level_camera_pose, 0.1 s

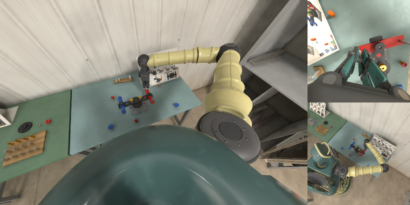R -64 646 599, 0 100 0, -17 0 -98, 11. Base. Head -33 57. Camera 805, 0 84 55, 100 0 0
R484661400500600500483500402011 B500500500 E500500

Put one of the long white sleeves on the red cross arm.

R484664400500600501483501402000
